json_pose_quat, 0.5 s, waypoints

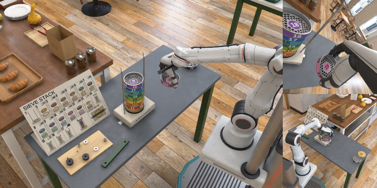R 498 -52 240, -9 -15 -98, 81 -58 1, 99, tips 22 7 177, 34 127 178, 9 127 178, -15 61 79, -31 60 72. Base. Camera 7 1006 1303, 38 -59 -72, -84 -54 0
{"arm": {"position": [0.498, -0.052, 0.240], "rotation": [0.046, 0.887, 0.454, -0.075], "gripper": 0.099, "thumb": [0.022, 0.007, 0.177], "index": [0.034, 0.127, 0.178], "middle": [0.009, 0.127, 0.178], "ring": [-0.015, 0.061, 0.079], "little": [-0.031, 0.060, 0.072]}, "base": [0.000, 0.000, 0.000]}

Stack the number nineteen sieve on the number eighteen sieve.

{"arm": {"position": [0.541, 0.081, 0.320], "rotation": [0.049, 0.819, 0.568, -0.068], "gripper": 0.084, "thumb": [0.023, 0.021, 0.177], "index": [0.033, 0.122, 0.179], "middle": [0.009, 0.118, 0.177], "ring": [-0.015, 0.062, 0.079], "little": [-0.030, 0.059, 0.072]}}
